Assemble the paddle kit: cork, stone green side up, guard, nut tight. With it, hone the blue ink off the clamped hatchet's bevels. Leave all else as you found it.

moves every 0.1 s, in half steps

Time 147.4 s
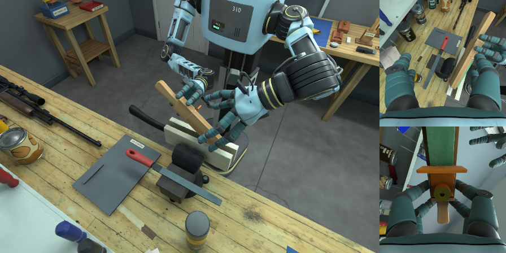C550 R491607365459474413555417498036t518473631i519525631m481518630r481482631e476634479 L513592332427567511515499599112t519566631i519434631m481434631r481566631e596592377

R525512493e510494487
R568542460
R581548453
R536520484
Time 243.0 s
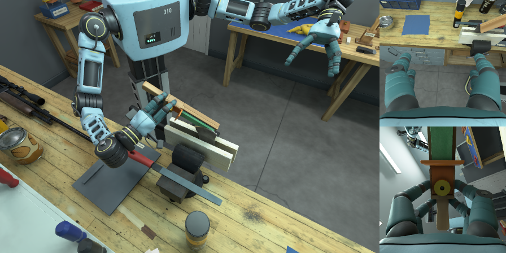C550 R479609368564486576471586541036t519474630i519525631m481518630r481482631e401633387 L594591389467567433410499544112t519566631i519434631m481434631r481566631e576592482

R506514491i501455471m502460475r502541474
R537524483i501455471m502460475r502541474
Ri501455471m502460475r502541474
Ri501455471m502460475r502541474
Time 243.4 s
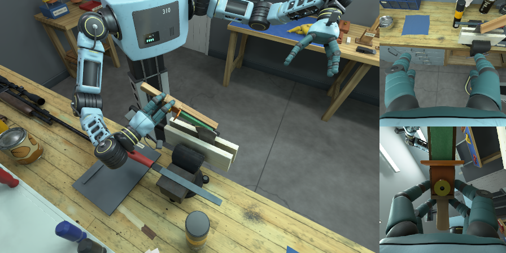C550 R481611367562486577470587540036t519474630i519526631m481518630r481482631e404633386 L594592389467567433410499544112t519566631i519434631m481434631r481566631e576592482

Ri501455471m502460475r502541474
Ri501455471m502460475r502541474
Ri501455471m502460475r502541474
R513510488i501455471m502460475r502541474
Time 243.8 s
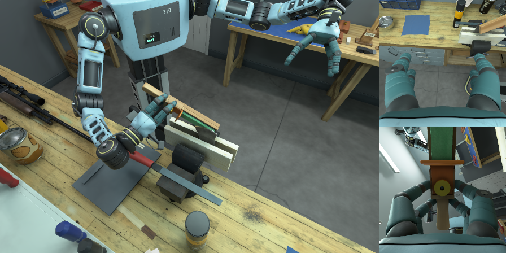C550 R482611367563486577470587540036t519474630i519526631m481518630r481482631e404633386 L594591389467567433410499544112t519566631i519434631m481434631r481566631e576592482

R548528476i501455471m502460475r502541474
R543524478i501455471m502460475r502541474
R494500493i501455470m502460475r502541474
R434470514i501455470m502460474r502541473
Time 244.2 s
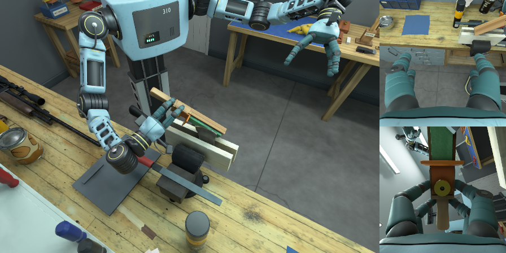C550 R488614365562486577470587540036t519474630i519526631m481518630r481482631e409632385 L594592389467567433410499544112t519566631i519434631m481434631r481566631e576592482

R392450528i501455470m502460474r502541473
R413462523i501455470m502460475r502541474
R483496500i501455470m502460475r502541474
R555530477i501455470m502460475r502541474
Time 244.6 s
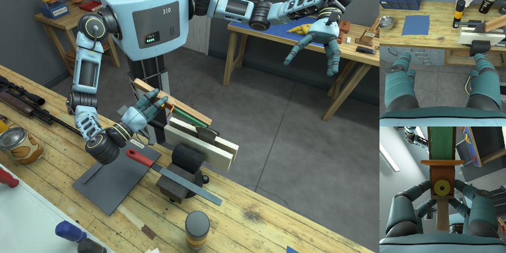C550 R475608369563486577471587540036t519474630i519526631m481518630r481482631e398633388 L593591390467567433410500544112t519566631i519434631m481434631r481566631e576592482

R600550460t500529489i501455470m502460475r502541474
R577536470i501455470m502460475r502541474
R505502493i501455470m502460474r502541473
R433468516i501455470m502460475r502541474
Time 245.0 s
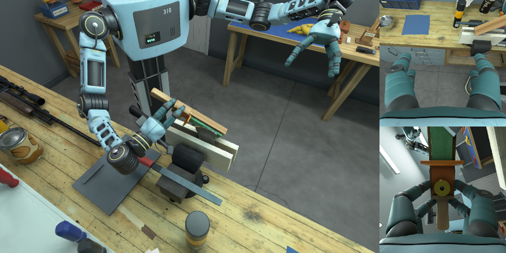C550 R488614365562486577470586540036t519474630i519525631m481518630r481482631e409632385 L595592389467567434410499544112t519566631i519434631m481434631r481566631e576592482

R387448530i501455470m502460475r502541474e410512531
R413462523i501455470m502460475r502541474e436506524
R485496500i501455470m502460475r502541474e497502503
R557530476t500529488i501455470m502460475r502541474
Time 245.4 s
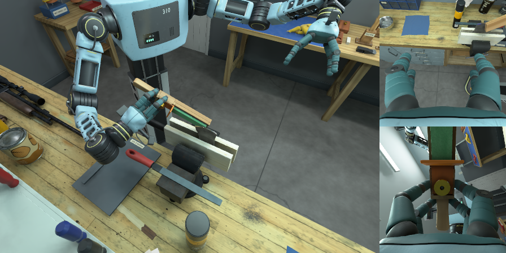C550 R475608369563486576471587540036t519474631i519525631m481518630r481482631e399633388 L593591390467567433410500544112t519566631i519434631m481434631r481566631e576592482

R600550460i501455470m502460475r502541474
Ri501455470m502460475r502541474
R504504495i501455470m502460475r502541474
R432470518i501455470m502460475r502541474
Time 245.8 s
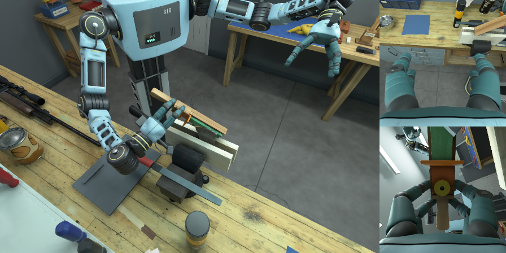C550 R488614365562486577470586540036t519474631i519525631m481518630r481482631e409632385 L595592389467567433410499544112t519566631i519434631m481434631r481566631e576592482

R389448531i502455470m502460475r502541474
Ri502455470m502460475r502541474
R486496499i502455470m502460475r502541474
R557530476i502455470m502460475r502541474
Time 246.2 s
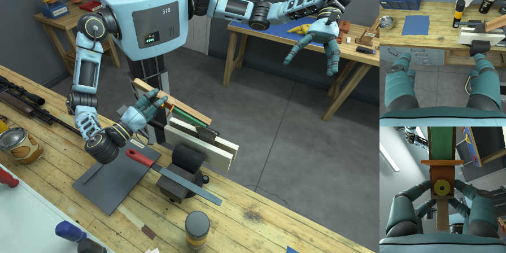C550 R475608369563486576471587540036t519474631i519525631m481518630r481482631e398633388 L593591390467567433410500544112t519566631i519434631m481434631r481566631e576592482

R602550461i502455470m502460475r502541474
R577536470i502455470m502460475r502541474
R504502495i502455470m502460475r502541474
R431470517i502455470m502460475r502541474
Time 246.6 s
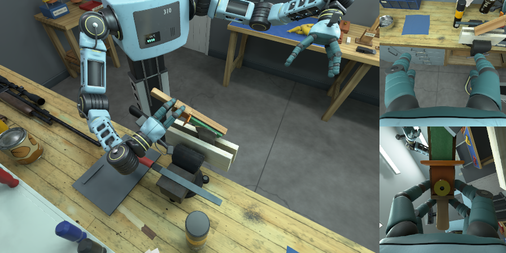C550 R488614365562486577470586540036t519474631i519525631m481518630r481482631e409632385 L595592389467567434410499544112t519566631i519434631m481434631r481566631e576592482

R387448530i502455470m502460475r502541474
R413462523i502455470m502460475r502541474
R486496499i502455470m502460475r502541474
R557530476i502455470m502460475r502541474
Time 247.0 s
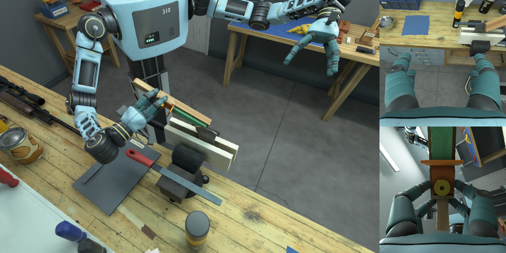C550 R475608369563486576471587540036t519474631i519525631m481518630r481482631e398633388 L593591390467567433410500544112t519566631i519434631m481434631r481566631e576592482

R602550461i502455470m502460475r502541474
R577538470i502455470m502460475r502541474
R504502495i502455470m502460475r502541474
R431470517i502455470m502460475r502541474
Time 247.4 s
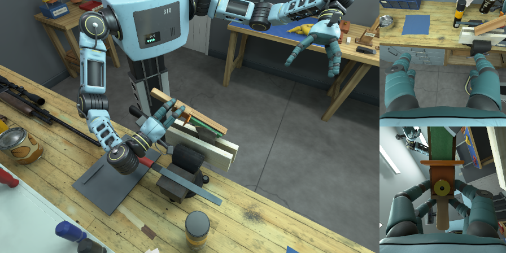C550 R488614365562486577470587540036t519474631i519525631m481518630r481482631e408632385 L595592389467567433410499544112t519566631i519434631m481434631r481566631e576592482

R387448530i502455470m502460475r502541474e407510532
R413462523i502455470m502461475r502541474
R487496499i502455470m502461475r502541474
R557530476i502455470m502461475r502541474
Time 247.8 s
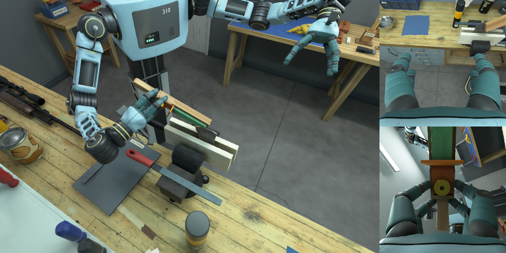C550 R475608369563486576471587540036t519474631i519525631m481518630r481482631e398633388 L593591390467567433410500544112t519566631i519434631m481434631r481566631e576592482

R601550458i502455470m502461475r502541474
R575536470i502455470m502461475r502541474
R504502495i502455470m502461475r502541474
R432470518i502455470m502461475r502541474
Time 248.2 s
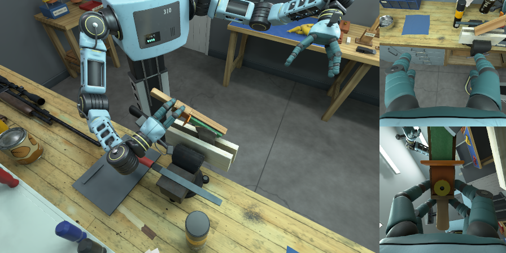C550 R488614365562486577470586540036t519474631i519525631m481518630r481482631e409632385 L595592389467567433410499544112t519566631i519434631m481434631r481566631e576592482

R389448531498504499500i502455470m502461475r502541474
R416462527499498497500i502455470m502461475r502541474
R493494508502492494500i502455470m502461475r502541474
R546518493505490493500i502455470m502461475r502541474
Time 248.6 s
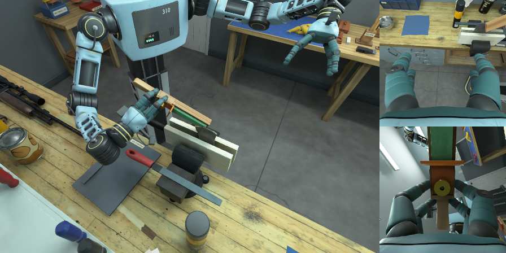C550 R475608369561485578471587540036t519474630i519525631m481518630r481482631e399633387 L593591389467567433410500544112t519566631i519434631m481434631r481566631e576592482

R552520489i502455470m502461475r502541473
R529510497501498498500i502455470m502461475r502541473
Ri502455470m502461475r502541473
Ri502455470m502461475r502541473
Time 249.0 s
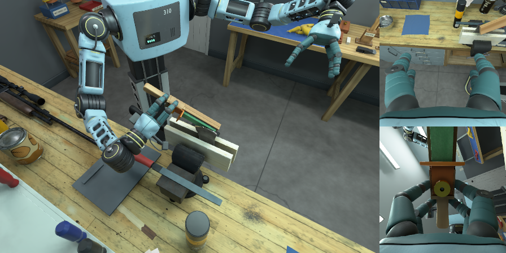C550 R483611367558482579471586541036t519474630i519525630m481518630r481482631e406632386 L594592388467567434410499544112t519566631i519434631m481434631r481566631e576592482

Ri502455470m502461475r502541473
R497498501498500499500i502455470m502461475r502541473
Ri502455470m502461475r502541473
R518508492497506501500i502455470m502461475r502541473
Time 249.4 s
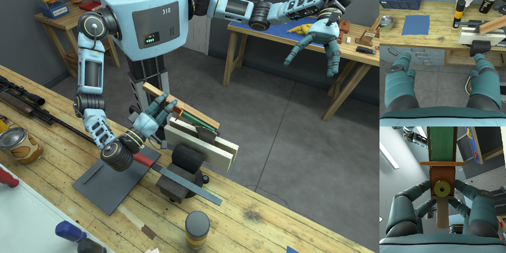C550 R482611367558483579470587540036t519474630i519525630m481518630r481482631e406632386 L594591389467567434410499544112t519566631i519434631m481434631r481566631e576592482

R548526476497516503500i502455470m502461475r502541473
R537522478496518505500i502455470m502461475r502541473
R489496496i502455471m502461476r502541473
R429468515i502455471m502461476r502541473
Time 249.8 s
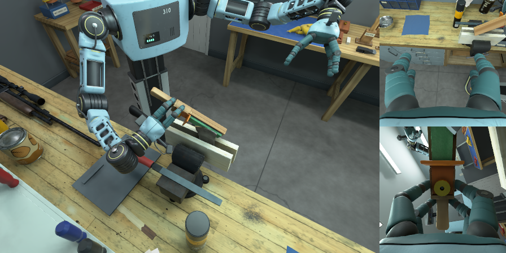C550 R488614365564485576471587541036t519474630i519526630m481518630r481482631e408632385 L594591389467567433410499544112t519566631i519434631m481434631r481566631e576592482

R392450528i502455471m502461476r502541473
R415464520i502455471m502461476r502541474
R483496500i502455471m502461476r502541474
R555528477i502455471m502461476r502541474
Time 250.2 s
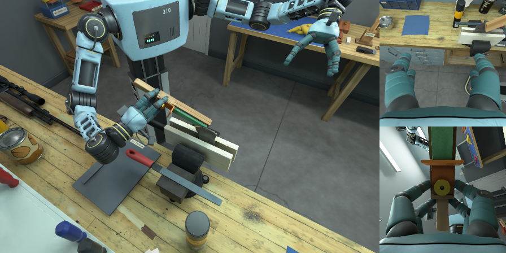C550 R476608369564485576471587541036t519474630i519526630m481518630r481482631e397633388 L593591389467567433410500544112t519566631i519434631m481434631r481566631e576592482

R599550462499506502500i502455471m502461476r502541474
R575538470i502455471m502461476r502541474
R505502493i502455471m502461476r502541474
R433468516i502455471m502461476r502541474
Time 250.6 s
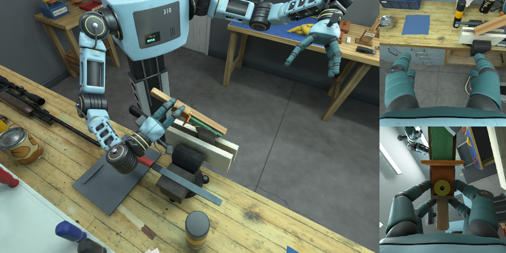C550 R488614365564485576471586542036t519474630i519526630m481518630r481482631e407632385 L595592389467567433410499544112t519566631i519434631m481434631r481566631e576592482

R389448531i502455471m502461476r502541474e407508532
R413462523i502455471m502461476r502541474
R486496499i502455471m502461476r502541474
R557530476i502455471m502461476r502541474
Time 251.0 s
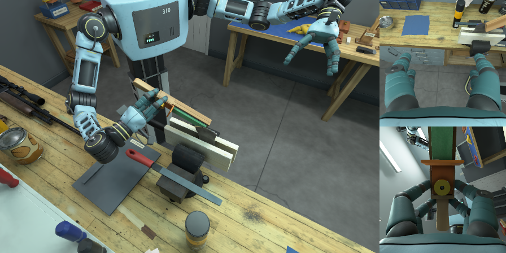C550 R475608369564485575471586541036t519474630i519526630m481518630r481482631e397633389 L593591390467567433410500544112t519566631i519434631m481434631r481566631e576592482

R600550460i502455471m502461476r502541474
R575538470i502455471m502461476r502541474
R504502495i502455471m502461476r502541474
R433468516i502455471m502461476r502541474
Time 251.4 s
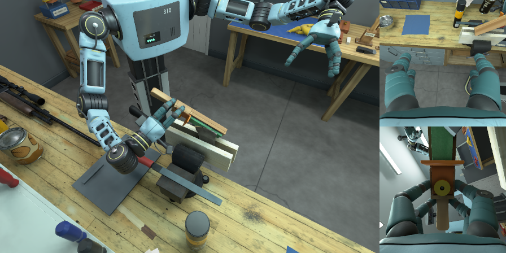C550 R488614365564485576471586542036t519474630i519526630m481518630r481482631e408632385 L595592389467567433410499544112t519566631i519434631m481434631r481566631e576592482

R389448531i502455471m502461476r502541473
R413462523i502455471m502461476r502541473
R486496499i502455471m502461476r502541474
R557530476i502455471m502461476r502541474
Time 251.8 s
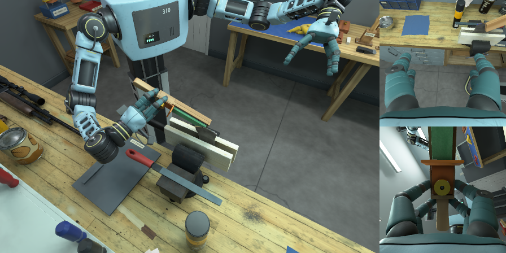C550 R475608369564485575472586541036t519474630i519526630m481518630r481482631e397633388 L593591390467567433410500544112t519566631i519434631m481434631r481566631e576592482

R600550460i502455471m502461476r502541474
R575538470i502455471m502461476r502541474
R502502494i502455471m502461476r502541474
R433468516i502455471m502461476r502541473
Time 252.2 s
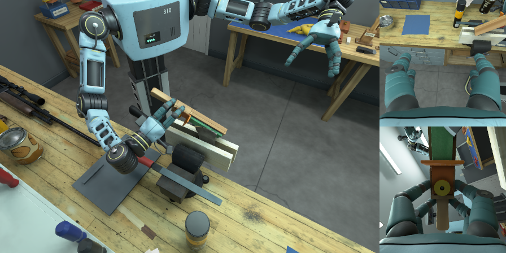C550 R488614365564485576471586542036t519474630i519526630m481518630r481482631e407632385 L595592389467567433410499544112t519566631i519434631m481434631r481566631e576592482

R389448531i502455471m502461476r502541473
R413462523i502455471m502461476r502541474
R486496499i502455471m502461476r502541474
R557530476t499530488i502455471m502461476r502541474
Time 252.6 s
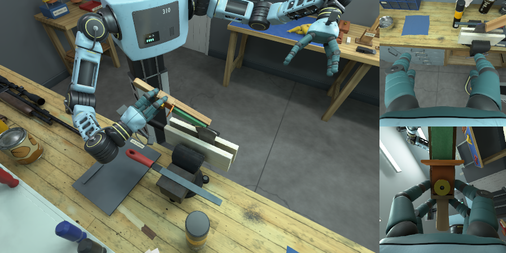C550 R475608369564485575471586541036t519474630i519526630m481518630r481482631e397632388 L593591390467567433410500544112t519566631i519434631m481434631r481566631e576592482

R600550460497506501500i502455471m502461476r502541474
Ri502455471m502461476r502541473
R504502495i502455471m502461476r502541473
R432468518i502455471m502461476r502541474e440510521
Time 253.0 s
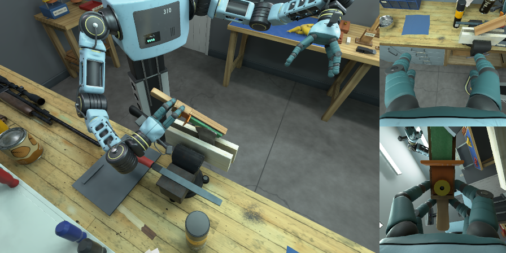C550 R488614365564485575471586541036t518474631i519526630m481518630r481482631e407632385 L595592389467567433410499544112t519566631i519434631m481434631r481566631e576592482

R387448530i502455471m502461476r502541474
R414462521i502455471m502461476r502541474
R486496499i502455471m502461476r502541473
R557530476i502455471m502461476r502541473
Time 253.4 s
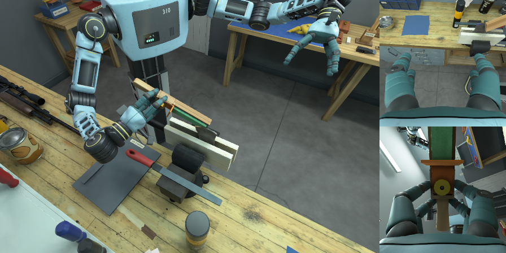C550 R475608369565486575472587541036t518474631i519526630m481518630r481482631e397633388 L593591390467567433410500544112t519566631i519434631m481434631r481566631e576592482

R600550460i502455471m502461476r502541473
R577536470i502455471m502461476r502541473
R504502495i502455471m502461476r502541473
R432468518i502455471m502461476r502541473
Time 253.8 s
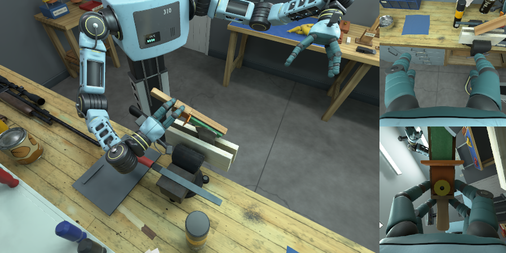C550 R488614365564485575471586541036t518474631i519526630m481518630r481482631e407632385 L595592389467567433410499544112t519566631i519434631m481434631r481566631e576592482

R389448531i502455471m502461476r502541473
R413462523i502455471m502461476r502541473
R485496500i501455471m502461476r502541473
R537520483i501455471m502461476r502541473
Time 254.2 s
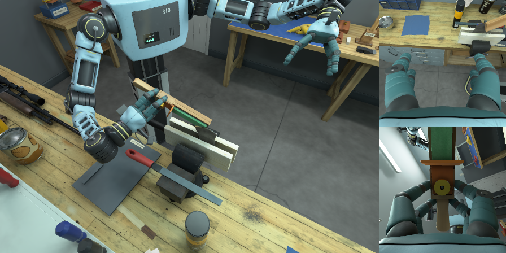C550 R475608369565486575472587541036t518474631i519526630m481518630r481482631e396633388 L593591390467567433410500544112t519566631i519434631m481434631r481566631e576592482

R545522479i501455471m502461476r502541473
R527512487i501455471m502461476r501541473
Rt501530487i501455471m501461476r501541473
Ri501455471m501461476r501541473
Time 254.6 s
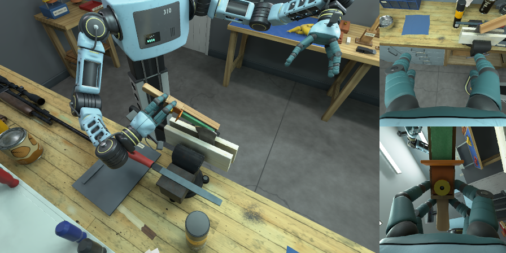C550 R482611367564485575471586541036t518474631i519526630m481518630r481482631e402633387 L594592389467567433410499544112t519566631i519434631m481434631r481566631e576592482

Ri501455471m501461476r501541473
R498502495t500530487i501455471m501461476r501541474
R530518484i501455471m501461476r501541474
R555530475i501455471m501461476r501541473
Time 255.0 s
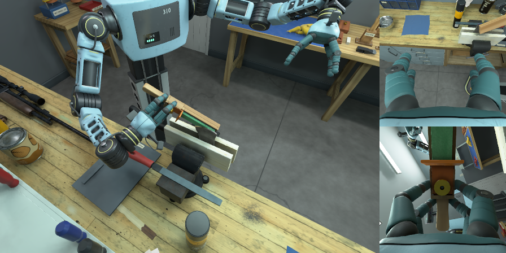C550 R483612367564485575472587541036t518474631i519526630m481518630r481482631e403632386 L594591389467567433410499544112t519566631i519434631m481434631r481566631e576592482

R523514486i501455471m501461476r501541473
R465484506i501455471m501461476r501541473
R410458524i501455471m501461476r501541473
R393450530i501455471m501461476r501541473
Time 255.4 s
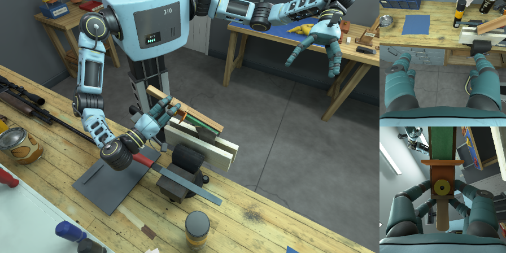C550 R483611366565486575471586541036t518474631i519526630m481518630r481482631e402633387 L595592389467567434410499544112t519566631i519434631m481434631r481566631e576592482

R445476513i501455471m501461476r501541474
R520512489i501455471m501461476r501541474
R582542466i501455471m501461476r501541473
R599548462i501455471m501461476r501541473
